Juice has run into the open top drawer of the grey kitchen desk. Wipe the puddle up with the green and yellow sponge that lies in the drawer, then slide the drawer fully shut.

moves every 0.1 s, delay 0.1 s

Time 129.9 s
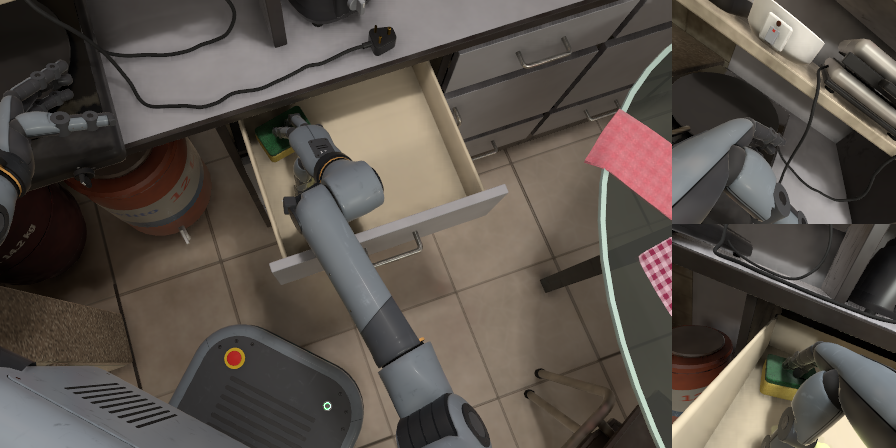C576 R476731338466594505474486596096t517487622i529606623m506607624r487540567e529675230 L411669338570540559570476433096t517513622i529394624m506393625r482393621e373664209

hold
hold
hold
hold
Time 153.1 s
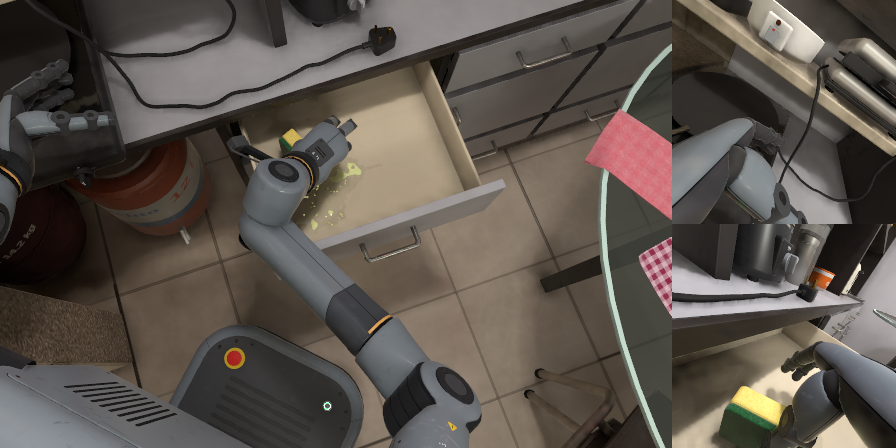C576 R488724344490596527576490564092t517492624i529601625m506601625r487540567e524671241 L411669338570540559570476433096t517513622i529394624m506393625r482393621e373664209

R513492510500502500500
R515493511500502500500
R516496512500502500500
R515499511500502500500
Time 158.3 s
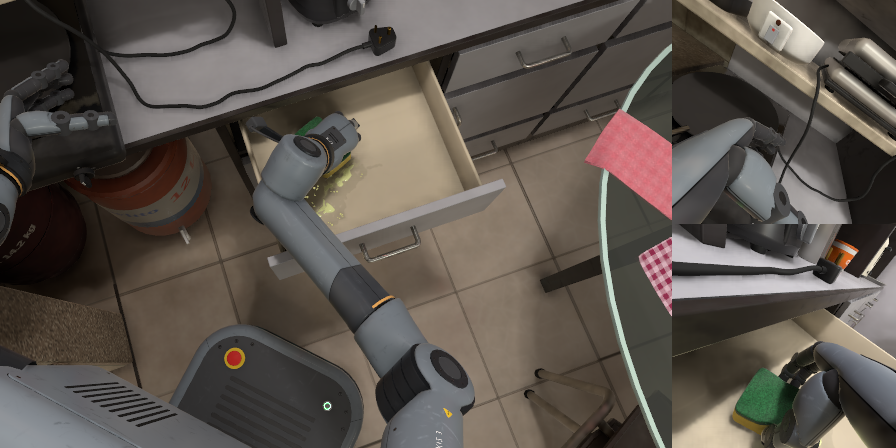C576 R490731347483597515574503567053t517511624i527580625m506580625r487540566e522669244 L411669338570540559570476433096t517513622i529394624m506393625r482393621e373664209

Rt501520498i499490499m500490498r500500498
Rt502533493i499484497m500484495r500500497
Rt503533491i499483496m500483495
Rt502523494i499486497m500486497r500500497
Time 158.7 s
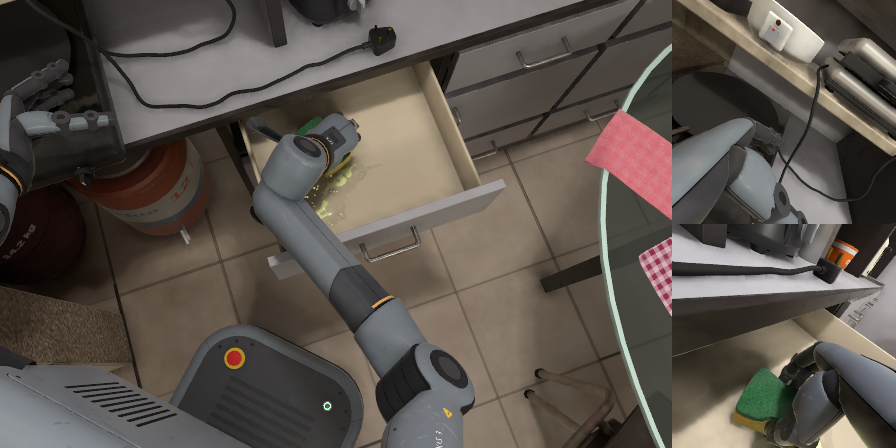C576 R490731347483597515574503567032t517524623i526572624m506573623r487540564e522669244 L411669338570540559570476433096t517513622i529394624m506393625r482393621e373664209

Rt501510498i499492499m500492499r500500497
Rt500504500i500495500m500495500
Rt500504500m500495500r500500497
Rt500504500i500495500m500495500
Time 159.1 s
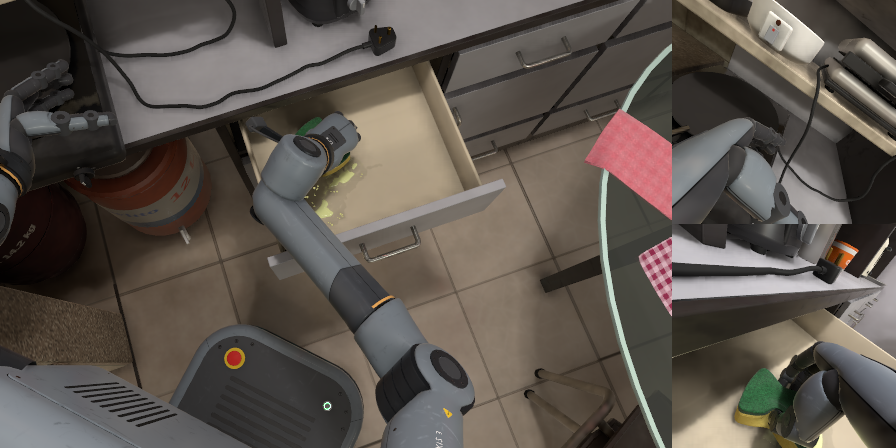C576 R490731347483597515574503567028t517525623i526570624m506570624r487540561e523669244 L411669338570540559570476433096t517513622i529394624m506393625r482393621e373664209

Rt500503500i500496500m500496500r500501497
hold
Rt500504499r500501500
Rr500500502
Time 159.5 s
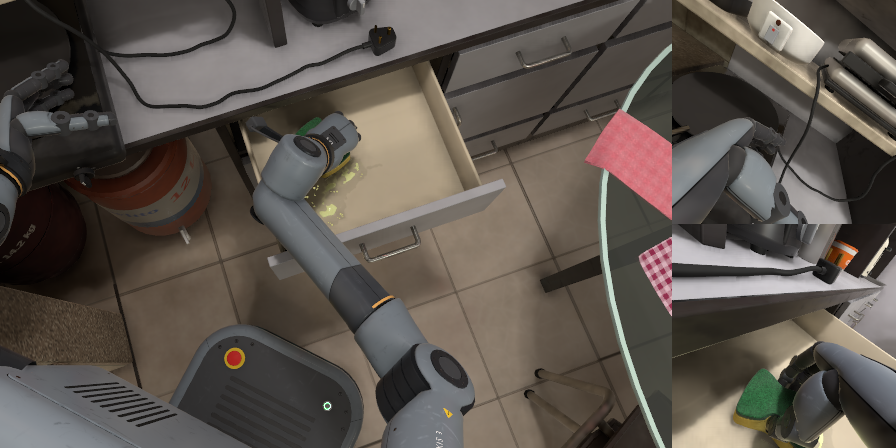C576 R490731347483597515574503567034t516520624i526570625m506570625r487541558e523669244 L411669338570540559570476433096t517513622i529394624m506393625r482393621e373664209

Rt501505499i500496499m500496499r500500503
Rr500500503
Rt501506499r500500503
Rt500506500i500497500
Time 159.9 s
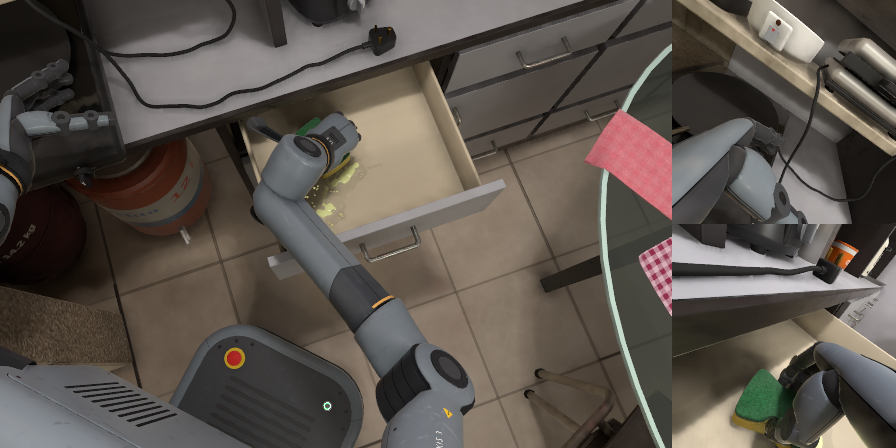C576 R490731347483597515574503567036t517518624i526570625m506570625r487541561e523669244 L411669338570540559570476433096t517513622i529394624m506393625r482393621e373664209

Rr500499502
Rt500506500r500499502
Rm500497499
hold
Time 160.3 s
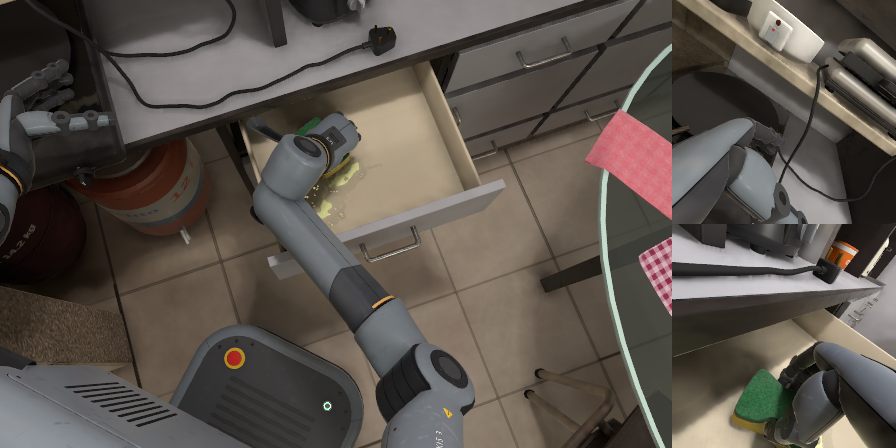C576 R490731347483597515574503567038t517516624i526571625m506570625r487540564e523669244 L411669338570540559570476433096t517513622i529394624m506393625r482393621e373664209

Rr500500501
hold
hold
hold
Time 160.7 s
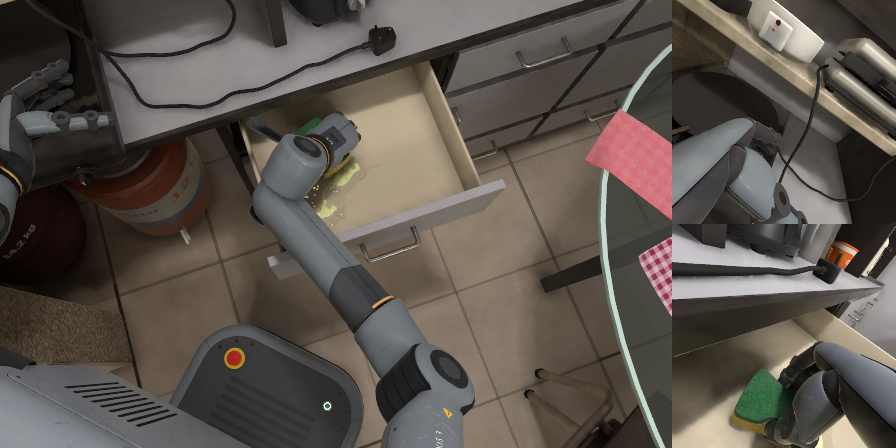C576 R490731347483597515574503567039t516516624i526571625m506571625r487540565e523669244 L411669338570540559570476433096t517513622i529394624m506393625r482393621e373664209

R503503501500495500500
R507505501500490500500
R510504501500486500500
R512503502500483500500t500507499
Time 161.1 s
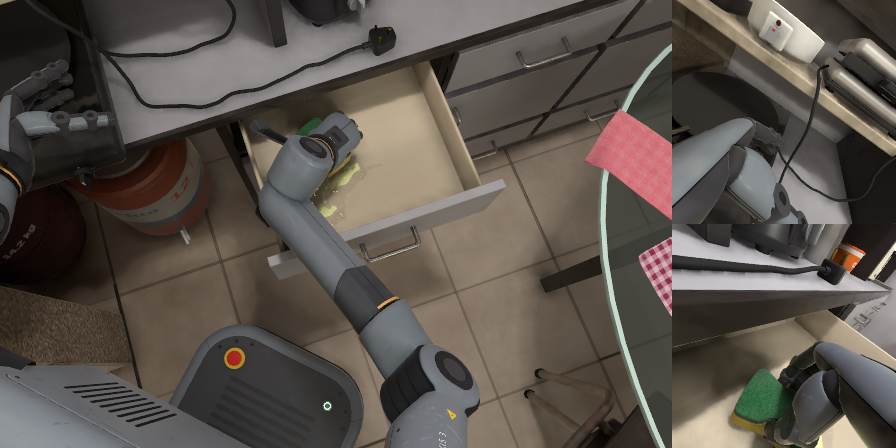C576 R491732347481597513567503574039t517516625i526571625m506571625r487540565e527669243 L411669338570540559570476433096t517513622i529394624m506393625r482393621e373664209

R513502502500483500500
R512502501500483500500
R511502500500482500500e522491499
R511502500500482500500
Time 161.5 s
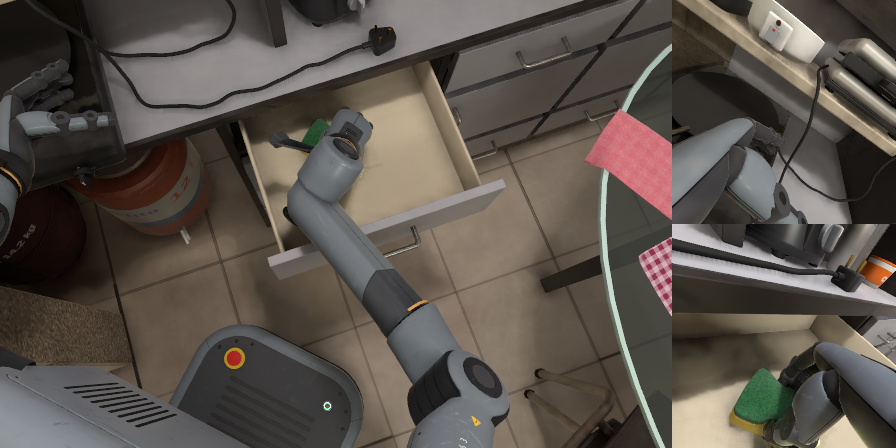C576 R495732348479597508545503589039t518515624i526571625m506570625r487540565e535666242 L411669338570540559570476433096t517513622i529394624m506393625r482393621e373664209

R511502500500482500500
R510502500500482500500
R511501500500482499500
R511501500499482499500
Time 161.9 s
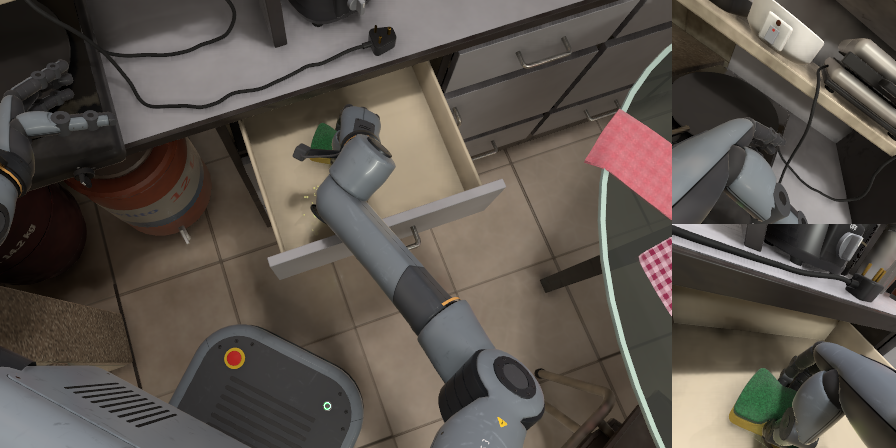C576 R498732348477597502519502598039t518515624i526571625m506570625r487540565e542661243 L411669338570540559570476433096t517513622i529394624m506393625r482393621e373664209

R509502499499483500500
R508502497500483500500
R506501495500482500500
R506501494500482500500e513477511
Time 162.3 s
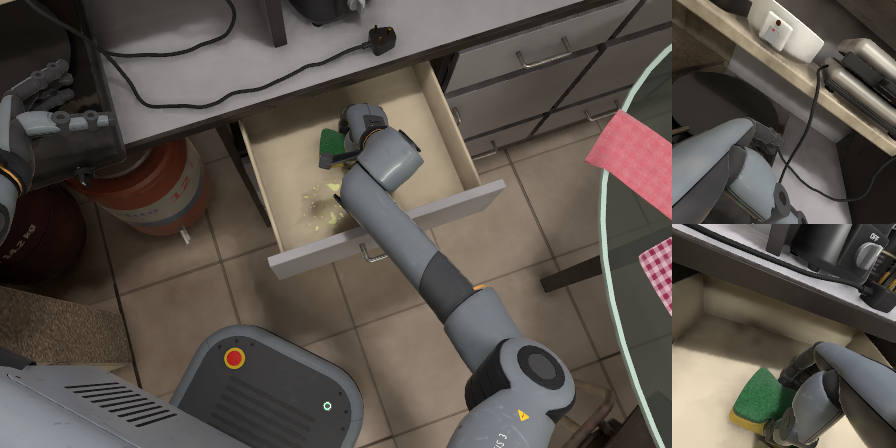C576 R501732347478597496493502600039t518515624i526571625m506570625r487540565e548654247 L411669338570540559570476433096t517513622i529394624m506393625r482393621e373664209

R506502494499482500500
R506502493499483500500
R506501489500483500500
R505501484500482500500
